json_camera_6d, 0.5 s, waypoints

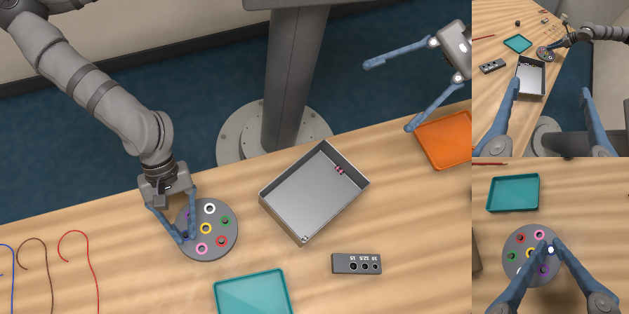R -108 163 912, 21 83 51, -94 32 -12, 10. L 286 -115 804, -78 52 36, -52 -85 9, 124. Camera 937, -2 -40 -92
{"right": {"position": [-0.108, 0.163, 0.912], "rotation": [0.266, 0.456, -0.849, -0.940, 0.319, -0.123], "gripper": 0.010}, "left": {"position": [0.286, -0.115, 0.804], "rotation": [-0.357, 0.117, -0.927, -0.520, -0.849, 0.093], "gripper": 0.124}}

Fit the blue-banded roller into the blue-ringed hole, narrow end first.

{"right": {"position": [-0.108, 0.164, 0.912], "rotation": [0.266, 0.457, -0.849, -0.940, 0.319, -0.122], "gripper": 0.021}, "left": {"position": [0.286, -0.115, 0.804], "rotation": [-0.357, 0.117, -0.927, -0.520, -0.849, 0.093], "gripper": 0.124}}
